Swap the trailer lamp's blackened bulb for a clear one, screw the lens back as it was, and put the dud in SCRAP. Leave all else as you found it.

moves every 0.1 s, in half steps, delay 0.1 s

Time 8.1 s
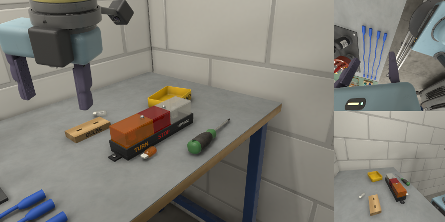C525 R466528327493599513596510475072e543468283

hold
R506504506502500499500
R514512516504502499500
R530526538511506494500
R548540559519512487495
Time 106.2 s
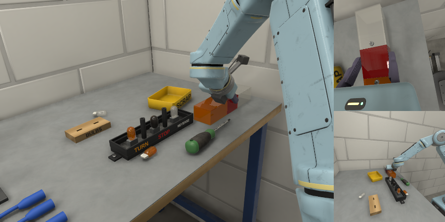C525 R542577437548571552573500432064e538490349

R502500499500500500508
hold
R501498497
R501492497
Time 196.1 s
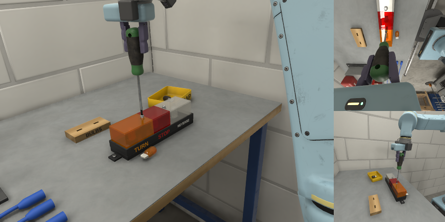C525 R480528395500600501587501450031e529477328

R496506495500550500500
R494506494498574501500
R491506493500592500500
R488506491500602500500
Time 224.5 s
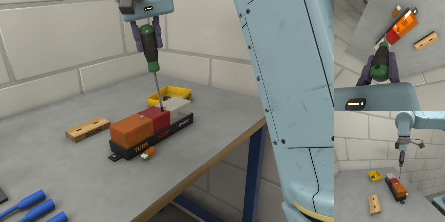C525 R482527394515599498405514472031e518478326

R549524495489440474500
R550522493489438474500
R549524494491438474500
R549524495490440472500
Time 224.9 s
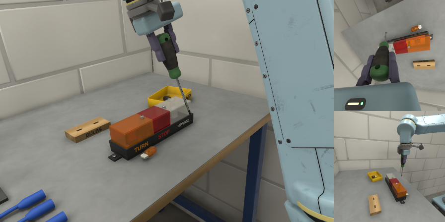C525 R493532393534594501432525431031e520477324

R547524496490440472500
R545524497492440471500
R544522497494440470500
R542522498493440468500
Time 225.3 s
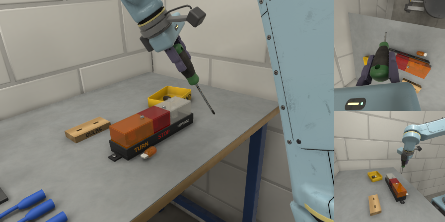C525 R503538392550586514475530408031e522475319

R540524499493442468500
R536524500493440468500
R532524501494442470500
R532524500495442468500
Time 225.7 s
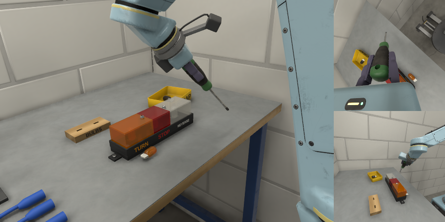C525 R512543392558574535525524406031e524472313

R530528500497442467500
R525532500497444467506
R522538501500452468500
R515546499500458470500
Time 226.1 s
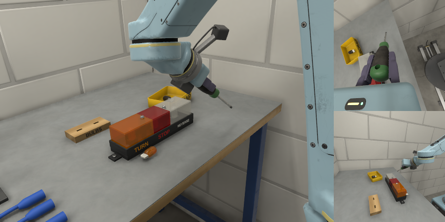C525 R518549392555561557566511426031e527471307

R505552496499468479500
R499552490500482489500
R493552486501492496500e488510534
R488552483
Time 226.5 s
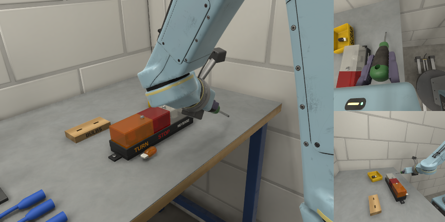C525 R519561391549554568581501441031e525471310

R488556483
R487560486
R490560489
R493556492
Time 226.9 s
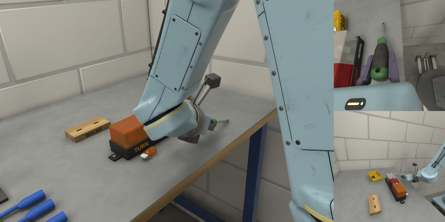C525 R516573387550554568581500441032e521475319

R496546495
R499534496
R499520498
R500512500
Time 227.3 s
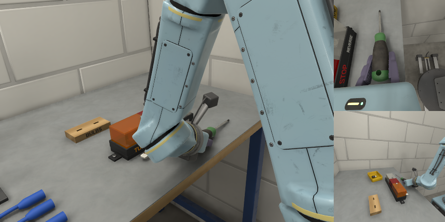C525 R515581386550553568581501441032e516479328

R500506500
hold
hold
hold
R500500500498500501510
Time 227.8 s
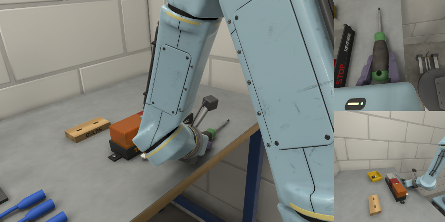C525 R515582386550553568581501441031e515480329

hold
R500500500498500501507
hold
R499498498
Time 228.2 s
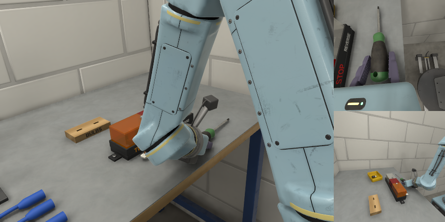C525 R515582386550554568581500441039e515480329

R501498497500500500504
R501492496
R499484492
R494466483
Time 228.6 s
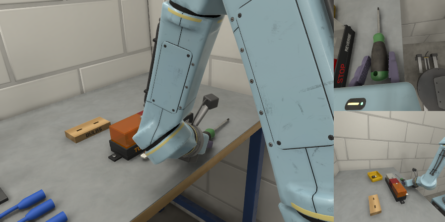C525 R515581385550554568581500441043e516479328

R488446477
R484428472500502500507
R479416471
R479408469
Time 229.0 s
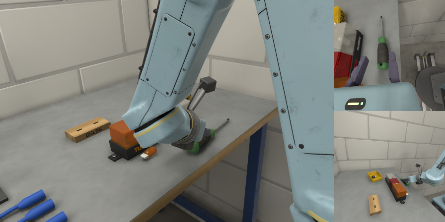C525 R512568380550554568580500441050e520474316

R479410471
R483426476
R488450485
R495474493
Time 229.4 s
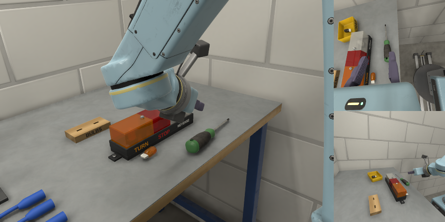C525 R508551375550554568581500441050e527469299

R497490497500500500500
hold
hold
hold
